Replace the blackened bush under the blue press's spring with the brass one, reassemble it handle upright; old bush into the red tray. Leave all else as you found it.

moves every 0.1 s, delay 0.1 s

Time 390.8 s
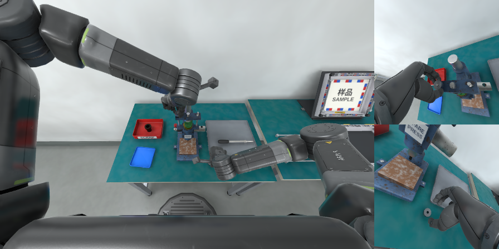C552 R533660314500600500516500599045t515517624i524576626m506576625r490540566l479539559e602581296 L491596340499600500526500403018t516470624i524437625m506436625r490460559l479460554e427512306 E500552

L499499498500561499500
L499499498500554499500e453510485
L499499498500546499500t500476491r499499499l500499499e469503486
L499499498500540500500e482498489
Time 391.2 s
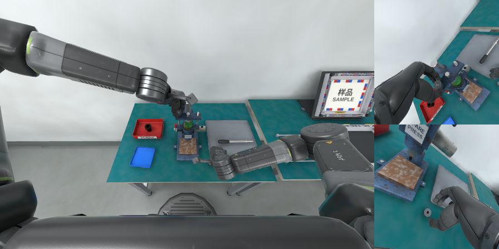C552 R534660314500600500516500599045t515517624i524576626m506576625r490540566l479539559e602581296 L491596339500600500450500413018t516469624i524437625m506436625r490459557l479460552e409515300 E500552

L499499498500536500500
L499499499500532499500r500499499l500499499
L500499500499531499500e483528503
L500499500499531499500e481546508
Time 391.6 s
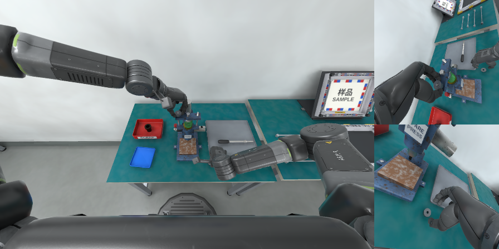C552 R533660314500600500516500599045t515517624i524576626m506576625r490540566l479539559e602581296 L490596340500600501416500446018t514470624i523437625m506436625r490458556l478459551e402519298 E500552

L500499499500534500500e483558510
L500499499500537500500e493561512
L500499499500540500500e504554513
L500499499500546500500
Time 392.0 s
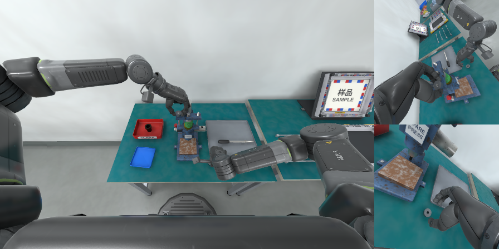C552 R533660314500600500516500599045t515517624i524576626m506576625r490540566l479539559e602581296 L491596340500600500400500494018t514470624i524437625m506436625r490458556l478458551e399542303 E500552

L500499499500552500500
L500499500500557500500
L500499500501561500500e552507523
L501499499501562500500
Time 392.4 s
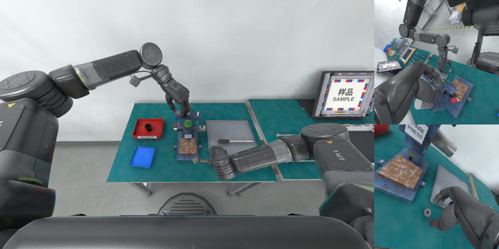C552 R534660314500600500516500599045t515517624i524576626m506576625r490540566l479539559e602581296 L490596340500600500426501567018t514470624i524437625m506435625r490458556l478458551e415550311 E500552

L501499499501563500500e558496516
L501499499500563501500e559487512
L501499499501563501500e554472507
L501499498501563501500e548465501
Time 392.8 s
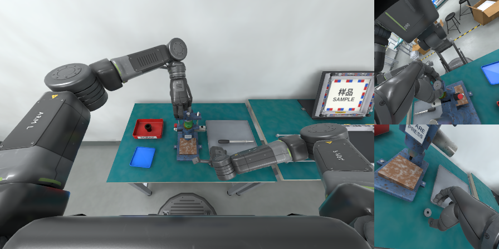C552 R533660314500600500516500599045t515517624i524576626m506576625r490540566l479539559e602581296 L491596340501600499505501600018t515470624i524437625m506436625r490458556l478458551e437546316 E500552

L501499498501563501500e539467497
L500499498501550501500e527477497
L500498499501527501500
hold
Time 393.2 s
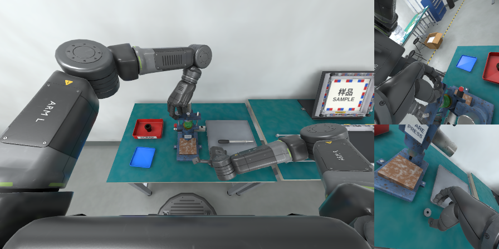C552 R533660314500600500516500599045t515517624i524576626m506576625r490540566l479539559e602581296 L491596340500600499565501576019t516470624i524437625m506436625r490458556l478458551e447536315 E500552

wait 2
Lt499487496i499506498m500506497r500499500
L500499498501499501500t500501500i500501500m500501500r500500499
L500499499501498500500i500499500m500499500r500501500
L499499499501494500500t500501500i500499500m500499500r500501500
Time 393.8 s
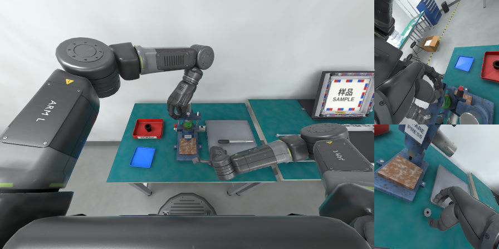C552 R533660314500600500516500599045t515517624i524576626m506576625r490540566l479539559e602581296 L491596339500600498566501575021t517472624i524436626m506436626r490458556l478458551e448536315 E500552

L499499499502474500500t499501500i500498500m500498500
L498499500502452501500t499502500i499498500m500497500r500499500e481504501
L497500500501440501500t499504500i499497500m500496500
L497499500500437500500t500503500e458502498
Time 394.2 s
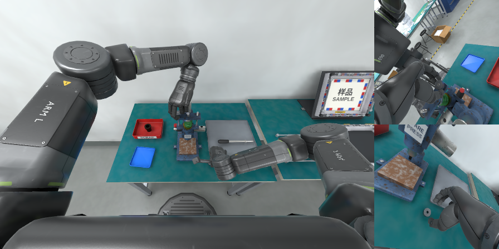C552 R533660314500600500516500599045t515517624i524576626m506576625r490540566l479539559e602581296 L491596340500600500526500597026t516474624i524433626m506433626r490458556l478458551e440538316 E500552

L497499499500437500500t500501500r500500503l500501501e449497493
L497498499501437500500r500501504l501502505
L498499499501437500500r500502507l500501504e443489483
L499499499501437500500t499500500l500501503
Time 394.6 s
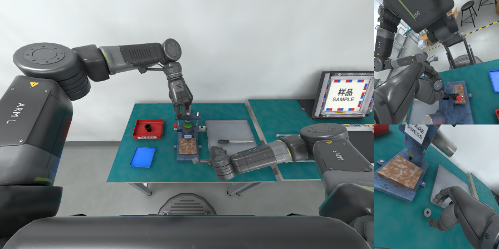C552 R533660314500600500516500599045t515517624i524576626m506576625r490540566l479539559e602581296 L491596340500600500441500581030t516476624i523431626m506431626r490459559l479460554e419536312 E500552

L499499498500437500500r499500504l500500502e452479475
L499499498501438499500r500500502e463467473
L499498499501443499500r500500502l500500502
L500499499501449499500e504443477
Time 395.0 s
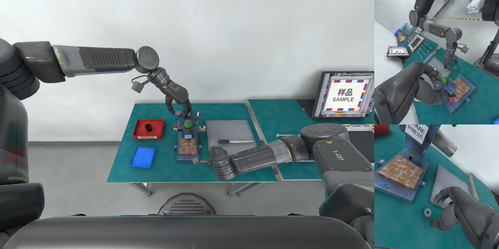C552 R534660314500600500516500599045t515517624i524576626m506576625r490540566l479539559e602581296 L491596340500600500400500506030t515476624i523431626m507431625r490460564l478460557e405524302 E500552

L501499498501458500500r500500501l500500502
L501498498501472500500
L501498498500482500500l501500501
L499499499500487500500l501500501
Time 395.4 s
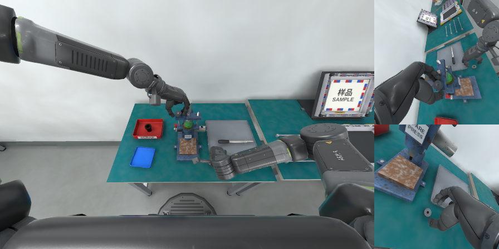C552 R533660314500600500516500599045t515517624i524576626m506576625r490540566l479539559e602581296 L490596340500600500411500455030t515476624i523431626m506431625r490460566l478460559e415503295 E500552

L498499500500489500500
L499499499500489500500e517485494
L500499499500488500500e510492496
L500499499500488500500e507495497
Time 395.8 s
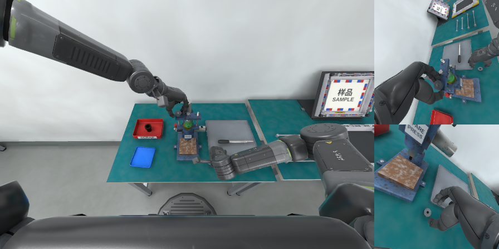C552 R533660314500600500516500599045t515517624i524576626m506576625r490540566l479539559e602581296 L490596340500600500419500441030t515476624i523431626m506431625r490460566l479460559e422496293 E500552

L500499499500488500500e507495498
L500499499500488500500
L500499498500486500500
L500500499500477500500e484517509
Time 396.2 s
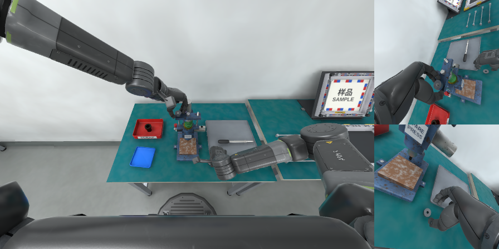C552 R533660314500600500516500599045t515517624i524576626m506576625r490540566l479539559e602581296 L490596339500600500430500428030t515476624i523431626m506431625r490460566l479460559e423496293 E500552

L499499500501466500500
L499498500501459500500
L501498499500452500500e532497508
L502499499500445500500e536506515
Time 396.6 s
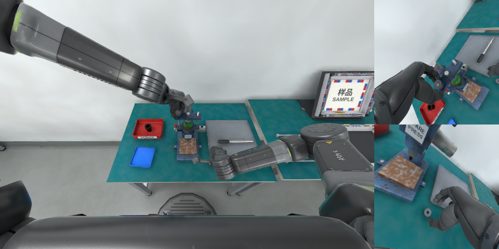C552 R534660314500600500516500599045t515517624i524576626m506576625r490540566l479539559e602581296 L491596340500600500472500404030t515476624i523431626m506431625r490460566l479460559e426500297 E500552

L502499500501440500500e528528527
L500500499500438500500e521548535
L498501499499438500500e528543529
L498501499499438501500
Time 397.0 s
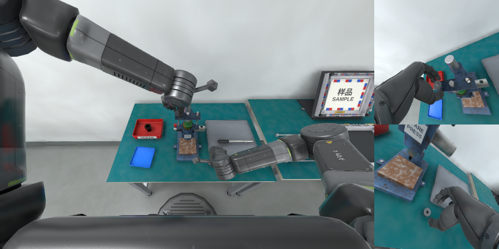C552 R533660314500600500516500599045t515517624i524576626m506576625r490540566l479539559e602581296 L491596340501600501554500416030t515476624i523431626m506431625r490460566l479460559e436514308 E500552

L499500499499438501500e541514508
L500499498500438500500
L500499498500458500500
L499499499500482500500
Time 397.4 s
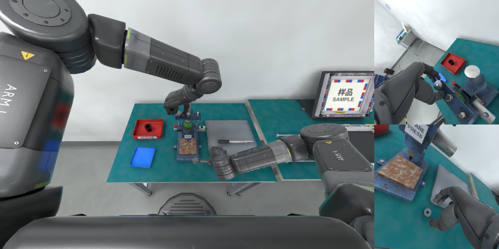C552 R533660314500600500516500599045t515517624i524576626m506576625r490540566l479539559e602581296 L491596340500600500599500487030t515476624i523431626m506431625r490460566l479460559e449520311 E500552

hold
L498499499500500500500
Lt500498500i500503500m500502500
Lt500495500i500506500m500505500
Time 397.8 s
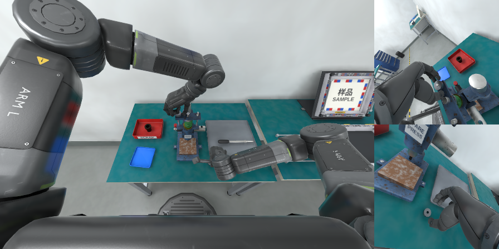C552 R533660314500600500516500599045t515517624i524576626m506576625r490540566l479539559e602581296 L491596340500600500600500494030t515476624i523431626m506431625r490460566l479460559e450520311 E500552

L499500499500501500500t500495500i500506500m500505500
Lt500495500i500507500m500505500
L499499499500502500500t500498499i500504499m500502499
Lt501488497i499507498m500505498r500500499l500500499
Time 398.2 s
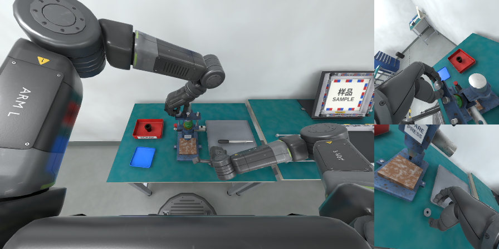C552 R533660314500600500516500599045t515517624i524576626m506576625r490540566l479539559e602581296 L490596340499600500600501493022t515473625i524436627m506435626r490460566l479460559e449520311 E500552

L500499499500503499500t502478493i498511496m499509496r500500497l500500497
L499499499500521499500t503474491i498514495m499511495e493489496
L499499499500544500500r500500497l501500497
L498499498500559500500i498515495m500512495r500500497l501499498
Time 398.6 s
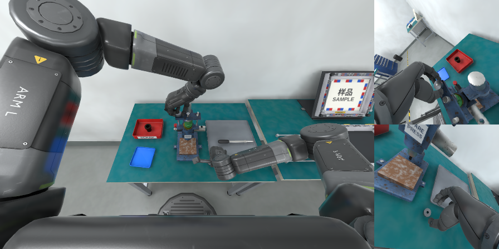C552 R533660314500600500516500599045t515517624i524576626m506576625r490540566l479539559e602581296 L491596340500600500596500473019t515470624i524436626m506436625r490460563l479460557e446516310 E500552

L498499498500562499500t502475491l501499498e460487492
L498499499500562499500r500500497l500500498
L499499499500562500500e448496489
L499499499500562500500r500499497l500500498
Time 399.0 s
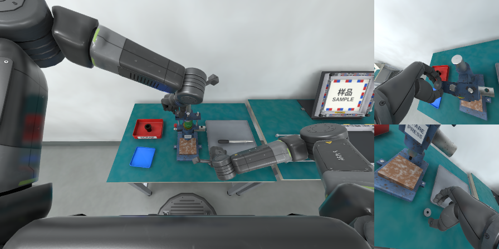C552 R533660314500600500516500599045t515517624i524576626m506576625r490540566l479539559e602581296 L490596340500600500540500408019t515471624i524437626m506437625r490460560l479460554e427513306 E500552

L499499498500561500500e444507484
L499499498500555499500
L500499498500547499500m499511496r499499499l500499499e467505486
L500500498500542499500e480498488
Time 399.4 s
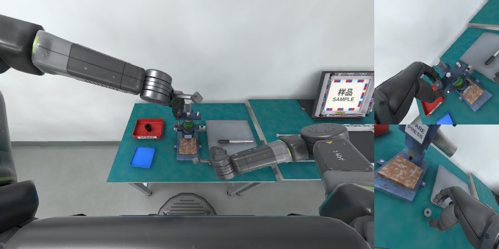C552 R534660314500600500516500599045t515517624i524576626m506576625r490540566l479539559e602581296 L490596339500600500460500408019t515470624i524436626m506437625r490459557l479460552e409515300 E500552

L500499498500538500500
L500499499500533500500r500499499l500499499
L500499499500530499500e483524502
L500499499499530499500t503476491r500499499e480543507
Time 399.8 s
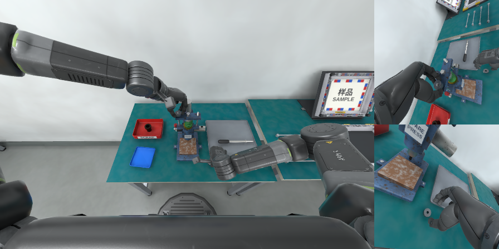C552 R533660314500600500516500599045t515517624i524576626m506576625r490540566l479539559e602581296 L490596339499600501420500441019t514470624i524437626m505436625r490458556l478458551e403518298 E500552

L500499499499533500500t502482495i498511497m501508497r500499499e483556510
L500499499500537500500e492561512
L500499499500539500500e501558513
L500500498500544500500
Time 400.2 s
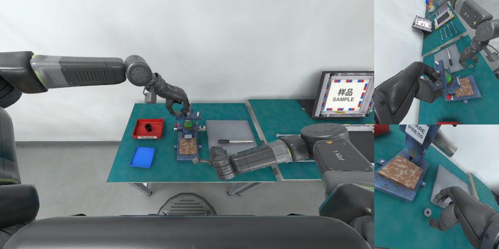C552 R534660314500600500516500599045t515517624i524576626m506576625r490540566l479539559e602581296 L491596340500600500401500484019t514471624i524436626m506436625r490457556l478458551e399542302 E500552

L500500498500551500500
L500500499501557500500t503479493i498513495m499509496
L500500499501560500500t504477492i498514495m499511496e551508524
L500499499500562500500t504474490m499512495
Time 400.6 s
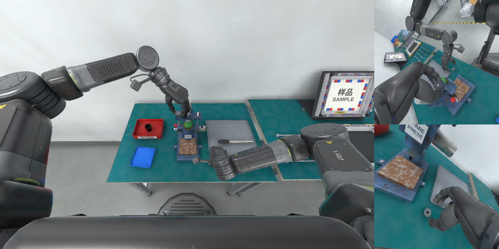C552 R533660314500600500516500599045t515517624i524576626m506576625r490540566l479539559e602581296 L490596340501600500416501554019t514471624i524437626m506436625r490457556l478458551e413550311 E500552

L500499499500563501500i498514495m500511496e559497517
L500499498501564501500e560488514
L500499498501564501500e554474507
L500499498501563501500e549467502
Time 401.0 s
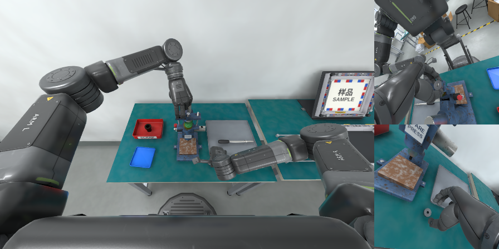C552 R533660314500600500516500599045t515517624i524576626m506576625r490540566l479539559e602581295 L491596339501600499489501599019t516471624i524437626m506438625r490457556l478458551e436546316 E500552

L499499499501563501500e540469498
L498499499501553501500e528476497
L498499499501531501500
L498499500501511501500t500474491i497516495m500508497
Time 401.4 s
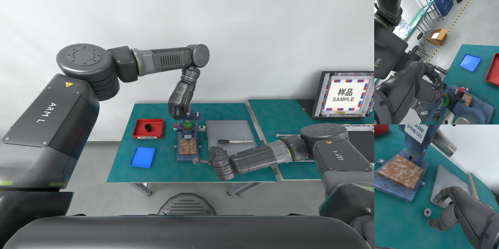C552 R533660314500600500516500599045t515517624i524576626m506576625r490540566l479539559e602581296 L491596339501600499563501577018t517471624i524436626m506439625r490457556l478458551e447536316 E500552

hold
Lt499476492i498515495m500507497
Lt500486496i499509497m500504498
L498499500501499500500t501498500i500501500m500501500
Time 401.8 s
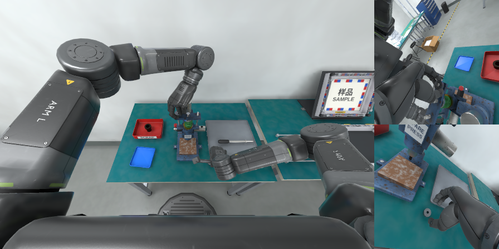C552 R533660314500600500516500599045t515517624i524576626m506576625r490540566l479539559e602581296 L491596339500600499566501575018t516471624i524436626m507438625r490457556l478458551e448536316 E500552

L498499500501498500500t501501500i500499500m499500500
Lt501501500i500498500m500499500
L498499500500490500500t501501499m500499499
L498499499500468500500t501502500i499498500m500498500e490503501
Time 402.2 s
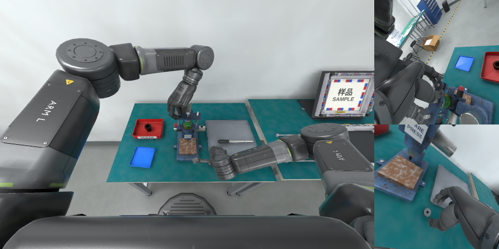C552 R533660314500600500516500599045t515517624i524576626m506576625r490540566l479539559e602581296 L491596340500600500565500576023t516473625i524434626m506436626r490457556l478458551e447537316 E500552

L498500499500449500500t500504500i499496500m500495500r500502502l500501502
L498499499501440500500t499503500m500495500r500501503l500501503e468504501
L498499499500440500500t499501500i500498499r500502507l501502506
L498498498500440499500m500499500l500501503e450497493
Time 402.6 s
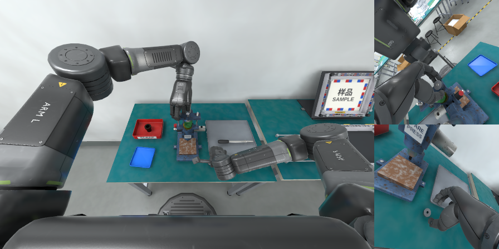C552 R533660314500600500516500599045t515517624i524576626m506576625r490540566l479539559e602581296 L490596340499600500499500600031t516477624i523430626m506431625r490459558l478459553e435538315 E500552

L499498498500440499500t499499500l501502503
L499498498500439499500r500500502l501501503e444489483
L499498498500439499500r500500502l501501503
L499498498501439500500r500500502e453478475
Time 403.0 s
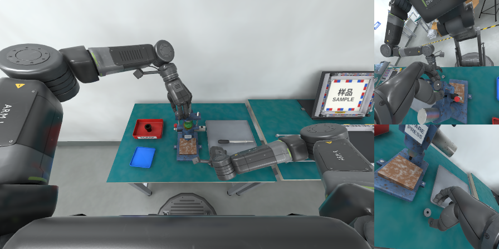C552 R533660314500600500516500599045t515517624i524576626m506576625r490540566l479539559e602581296 L490597340500600500424500565030t515476624i523430625m506430625r490460564l479461558e414535309 E500552

L500499498501440500500r500500502l500500501e465468474
L501499498501445499500
L501500498500451499500e500450479
L501499499500463499500
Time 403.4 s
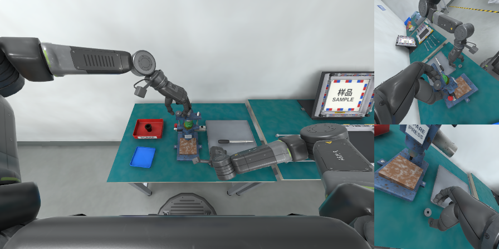C552 R534660314500600500516500599045t515517624i524576626m506576625r490540566l479539559e602581296 L490597340500600500401500489030t515476624i523430625m506431625r490460566l479461559e406519300 E500552

L501498499500477499500
L501499499500486500500
L500499499500488500500
L499498499501488500500
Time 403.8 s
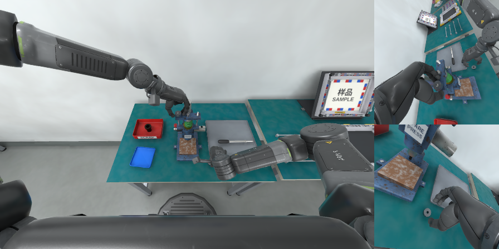C552 R533660314500600500516500599045t515517624i524576626m506576625r490540566l479539559e602581296 L490597340500600500409500458030t515476624i523430625m506431625r490460566l479461559e412506296 E500552

L499498499501488500500
L500498499500488501500e526476492
L500499498500488501500e518485494
L500499498500488500500e511491496
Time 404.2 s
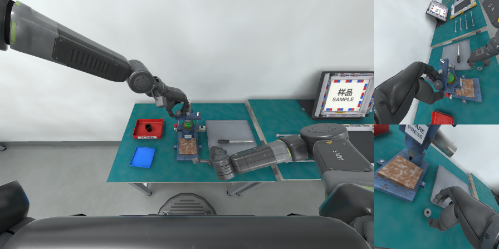C552 R533660314500600500516500599045t515517624i524576626m506576625r490540566l479539559e602581296 L490596340500600500418500443030t515476624i523430625m506431625r490460566l479461559e421497293 E500552

L499500498500488500500e507495498
L499499499500484500500e499501501
L500499499500480500500
L500499500500477499500
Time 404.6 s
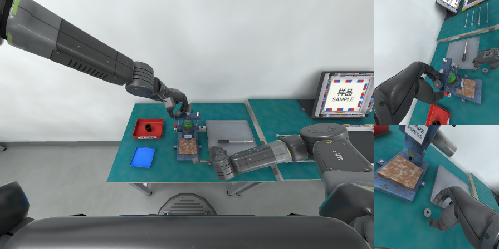C552 R533660314500600500516500599045t515517624i524576626m506576625r490540566l479539559e602581296 L490597339499600500431499428030t515476624i523430625m506431625r490460566l479461559e421497293 E500552

L500498500501477499500
L500498500501477500500
L500499499500482500500
L501499499500491500500
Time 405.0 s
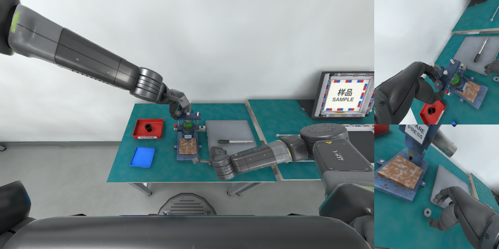C552 R533660314500600500516500599045t515517624i524576626m506576625r490540566l479539559e602581296 L491596340500600501457501410030t515476624i523430625m506431625r490460566l479461559e421500296 E500552

L500499499
hold
hold
hold
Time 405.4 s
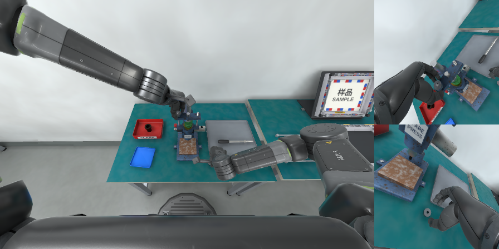C552 R533660314500600500516500599045t515517624i524576626m506576625r490540566l479539559e602581296 L490596340500600501461501408030t515476624i523430625m506431625r490460566l479461559e421500296 E500552

Lt500497500i500502500m500503500
L500499499500501500500t500495500i500504500m500505500e496505502
Lt500495500m500505500e492508503
L499500499500502500500t500495500i500504500m500501500
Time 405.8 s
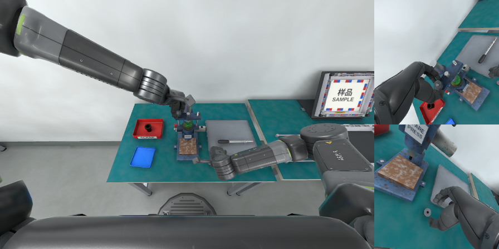C552 R533660314500600500516500599045t515517624i524576626m506576625r490540566l479539559e602581296 L490596340500600500461500408023t515472624i523434625m506434626r490460566l479461559e419502297 E500552

Lt500501500i500504500e493507502
L499499498500503500500i500502500e490510503
L499499499500512500500t500491497i500503499m500506498r500500499l500500499e484512502
L499499499500522500500t501480494i499508497m499510496r500500497l500500498
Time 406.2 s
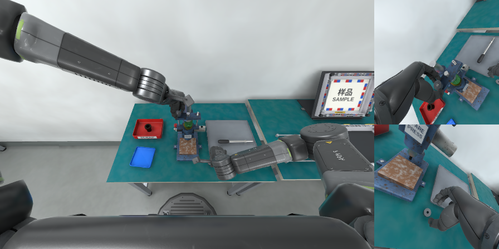C552 R533660314500600500516500599045t515517624i524576626m506576625r490540566l479539559e602581296 L490596340500600500453500412022t515471624i524435625m506434625r490460566l479461559e415506297 E500552

L499500498499527500500t502474491i498512496m499513495l501500497
L499499498500528500500r500500497
L500499499500527499500r500500497l501499497e488509499
L500499500501526499500t501477492m500513495r500500497e475530505
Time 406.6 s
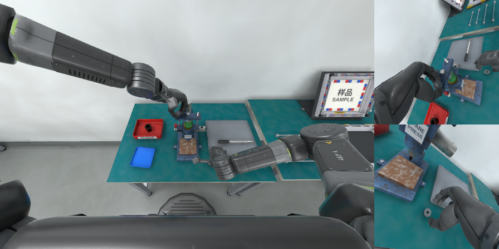C552 R533660314500600500516500599045t515517624i524576626m506576625r490540566l479539559e602581296 L490596339500600500424500435018t516469624i523436625m506435625r490460562l479461556e411507296 E500552

L500499500500526499500r500500497l500500498e468547509
L500499499500526500500t501476491i499510497m500512495r500500497l500500498e472553510
L500499499500527500500e480554510
L500499499501533500500e489559512
